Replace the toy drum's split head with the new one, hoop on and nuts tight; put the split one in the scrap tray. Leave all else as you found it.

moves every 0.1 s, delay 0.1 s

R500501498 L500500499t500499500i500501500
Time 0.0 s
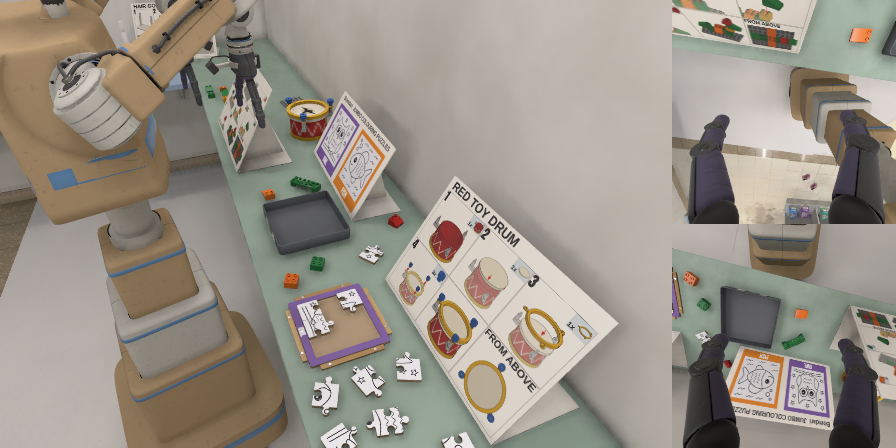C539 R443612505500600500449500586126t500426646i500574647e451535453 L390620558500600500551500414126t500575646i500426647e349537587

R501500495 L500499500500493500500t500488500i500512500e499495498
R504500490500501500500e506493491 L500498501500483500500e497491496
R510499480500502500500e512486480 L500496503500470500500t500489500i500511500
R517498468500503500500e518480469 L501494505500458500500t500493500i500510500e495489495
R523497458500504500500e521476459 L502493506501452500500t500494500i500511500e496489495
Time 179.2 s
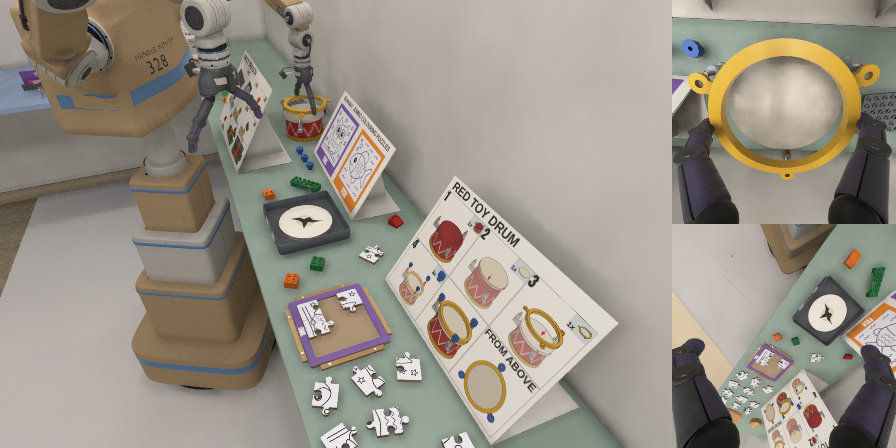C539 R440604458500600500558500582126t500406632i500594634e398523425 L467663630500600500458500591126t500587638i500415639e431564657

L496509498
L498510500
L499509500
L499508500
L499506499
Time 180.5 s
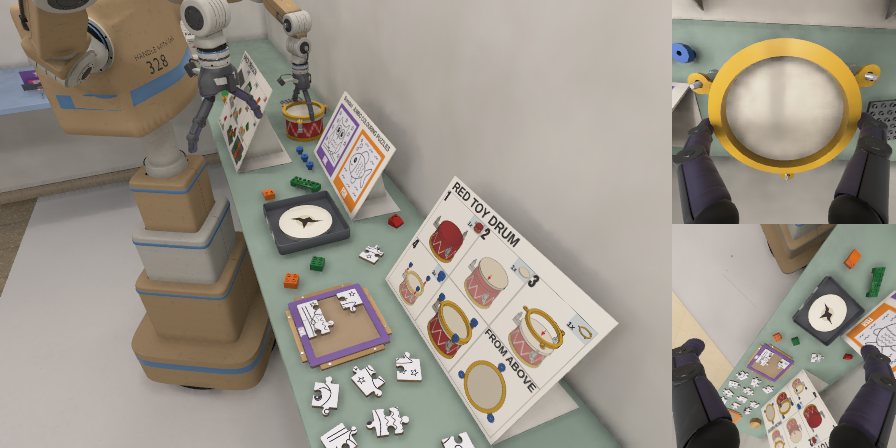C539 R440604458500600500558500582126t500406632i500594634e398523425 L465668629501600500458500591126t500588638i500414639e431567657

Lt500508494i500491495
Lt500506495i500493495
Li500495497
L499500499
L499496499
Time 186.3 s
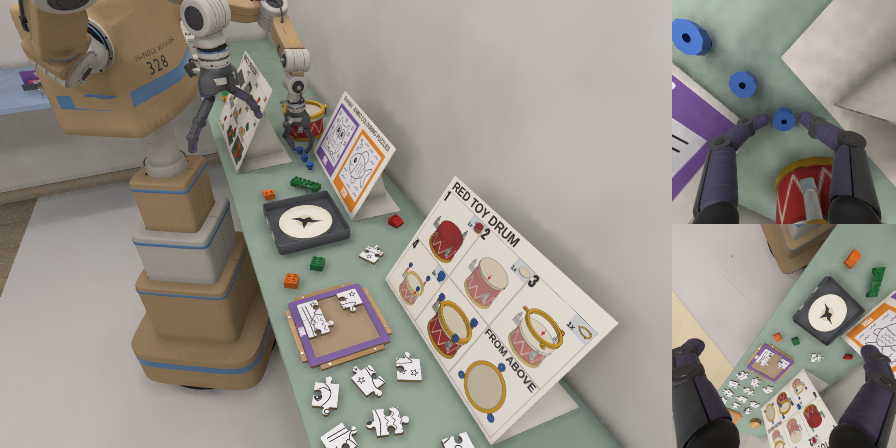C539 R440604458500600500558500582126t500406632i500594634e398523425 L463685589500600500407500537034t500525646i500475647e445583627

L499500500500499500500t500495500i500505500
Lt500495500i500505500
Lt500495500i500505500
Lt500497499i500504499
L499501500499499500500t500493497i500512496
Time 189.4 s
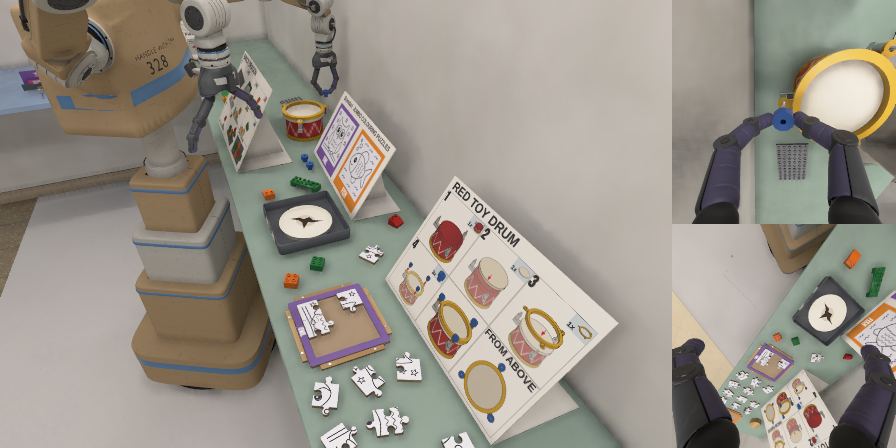C539 R440604458500600500558500582126t500406632i500594634e398523425 L486653639500600500412500452019t500517646i500482646e437565649

L499512500
L499513500
L499511500
L499509500
L499505500
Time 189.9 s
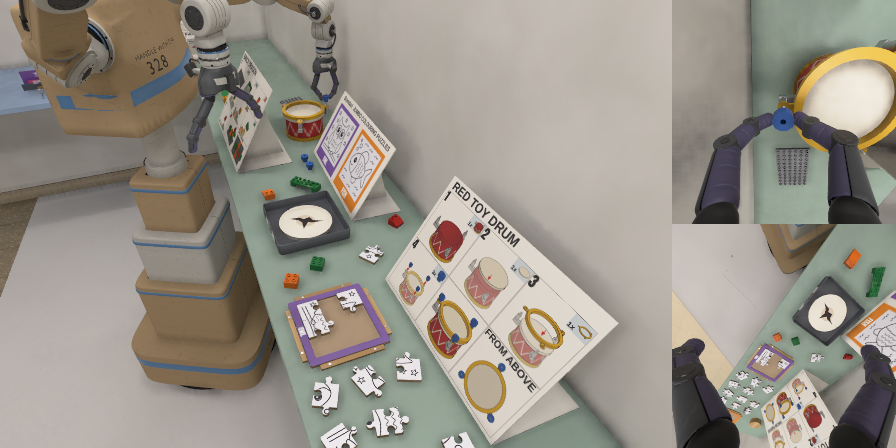C539 R440604458500600500558500582126t500406632i500594634e398523425 L486659639500600500412500452019t500517646i500482646e438568648

hold
L499501500
hold
hold
L499502500
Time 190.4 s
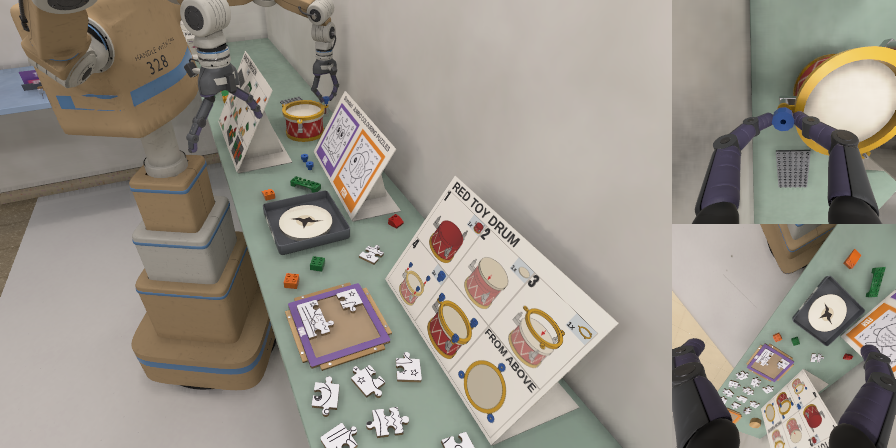C539 R440604458500600500558500582126t500406632i500594634e398523425 L486660639500600500412500452019t500517646i500482646e438569648

L499503500
L499504500
L499504500500504500500
L499503500500523500500
L499501499500545500500
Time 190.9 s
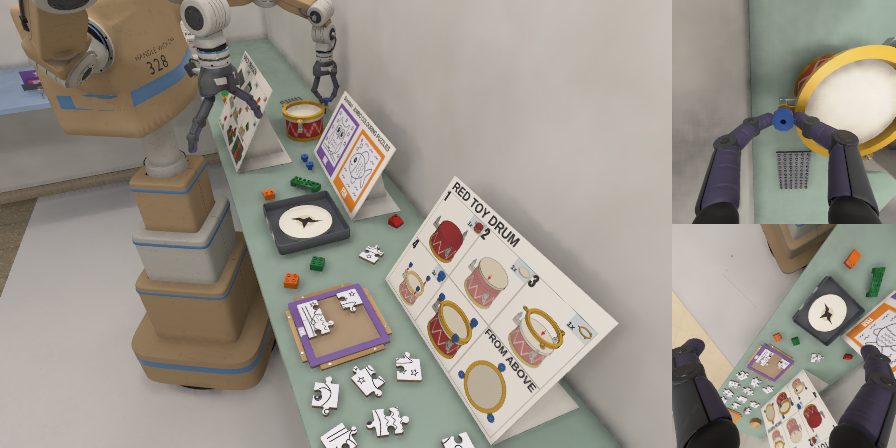C539 R440604458500600500558500582126t500406632i500594634e398523425 L486661640500600500411500454019t500518646i500482646e438569648

L499501499500556500500e502491497
L499501500500558500500
L499501500500558500500
L499501500500558500500e501499499
L498501500500559500500
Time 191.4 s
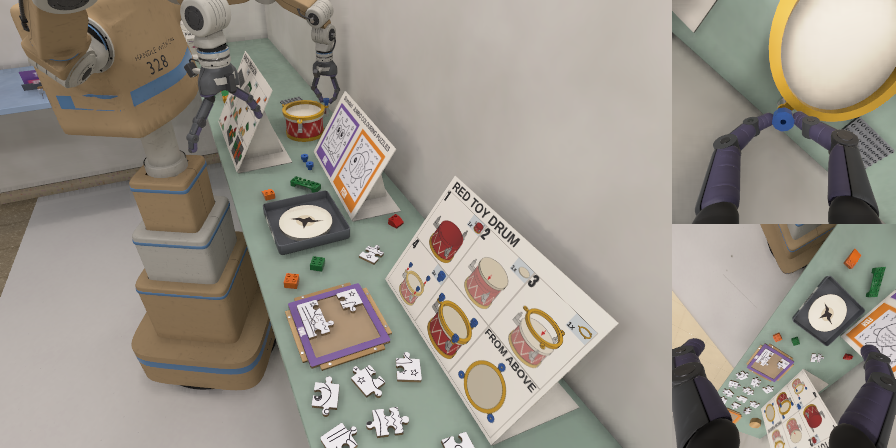C539 R440604458500600500558500582126t500406632i500594634e398523425 L486662639500600500410500544019t500517646i500482646e439566647

L498501500500558500500e500501500
L498501500500557500500
L499501500500558500500e501502499
L499501500501558500500
L498501500501559500500e500502499
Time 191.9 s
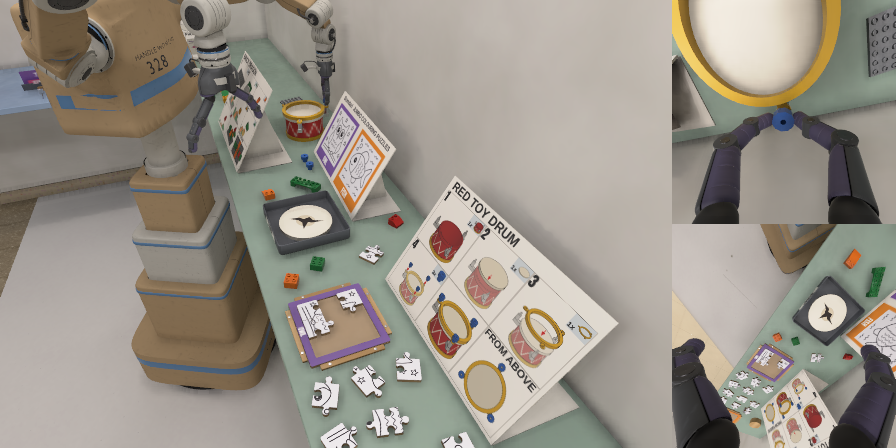C539 R440604458500600500558500582126t500406632i500594634e398523425 L486662639500600499493501600019t500518646i500482646e439566647

L498501500500559500500
L498501500500558500500e500502500
L499501500500558500500
L499501500500558500500e501500498
L499501500500559499500e499501501
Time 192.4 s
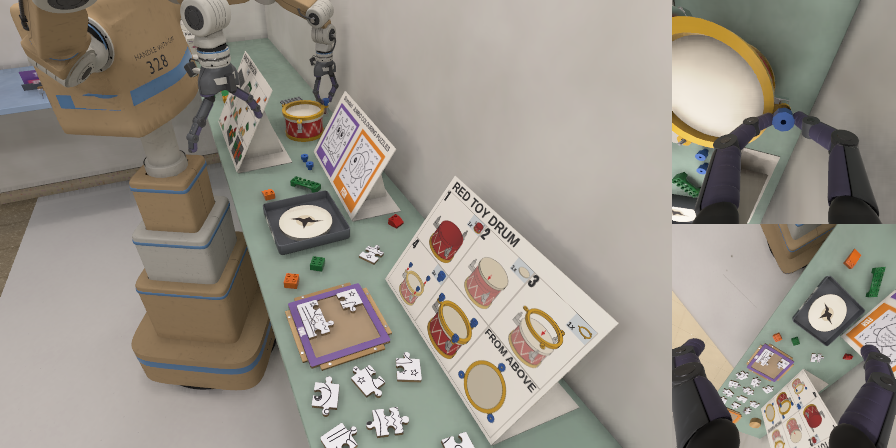C539 R440604458500600500558500582126t500406632i500594634e398523425 L486662639500600500584500555019t500517646i500482646e439566647

L499501500500555499500
L499501500500536500500
hold
hold
L499501501500500499500
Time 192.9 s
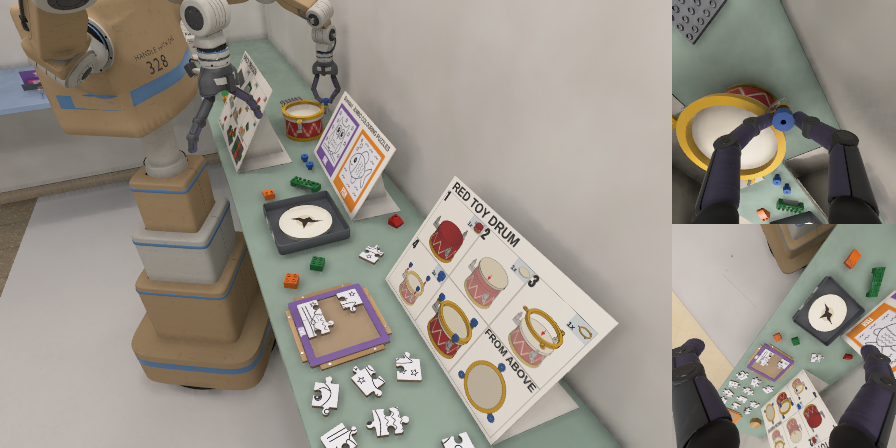C539 R440604458500600500558500582126t500406632i500594634e398523425 L486662639499600500599500484019t500517646i500482646e439566646

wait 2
L499501500
hold
Lt500494498i500510497
Lt500499500i500501500
L499501500500499500500t500502500i500498500
Lt500504500i500496500
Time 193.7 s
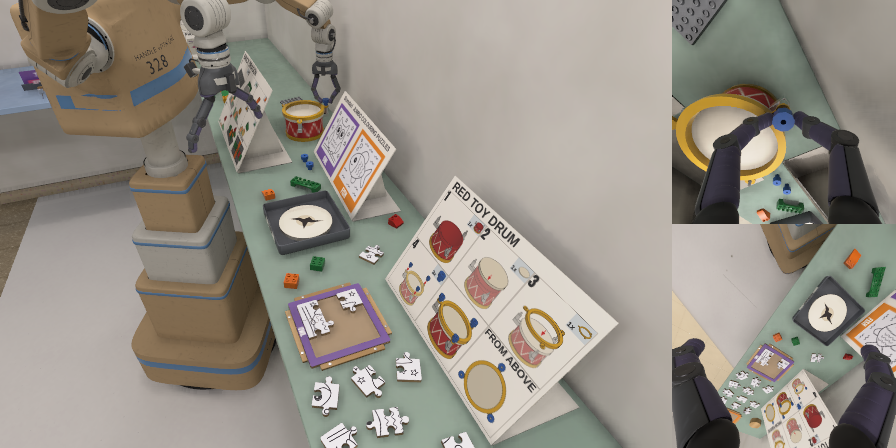C539 R440604458500600500558500582126t500406632i500594634e398523425 L486662639500600500599500484021t500518646i500481647e439566647

L499500500500487500500t500506500i500495500
L499499500500464500500t500506500i500495500
L499498500500447500500t500503500i500498500
L499499500500440500500
L499500499500441500500
